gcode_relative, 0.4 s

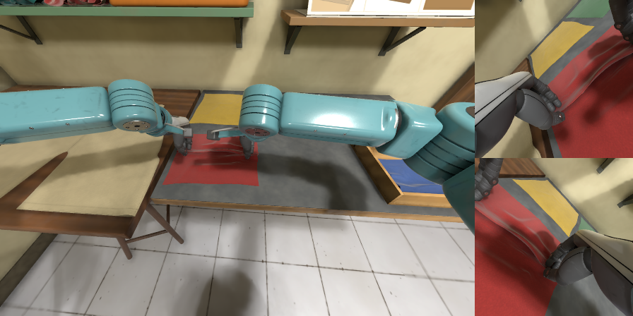R 608 0 15, 0 0 -100, 100 1 0, 4, tips 15 36 124, 21 55 125, 4 57 125. L 610 187 17, 1 0 -100, -100 -1 -1, 11, tips 15 -33 124, 21 -58 125, 4 -60 125. Base. Head 4 46. Camera 259 6 353, 69 5 -72, 7 -100 0

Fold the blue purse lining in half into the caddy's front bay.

T1 G91 G1 X0.0 Y0.0 Z3.7 A0.0 B0.0 C0.0 S9.8
T1 M100 (thumb) 0.3 -4.6 -0.2
T1 M100 (index) 0.0 3.8 1.0
T1 M100 (middle) 0.0 3.3 0.0
T2 G91 G1 X0.1 Y0.1 Z3.4 A0.0 B0.0 C0.0 S24.1
T2 M100 (thumb) 0.0 5.9 -0.1
T2 M100 (index) 0.0 -6.6 -0.1
T2 M100 (middle) 0.0 -6.3 0.0
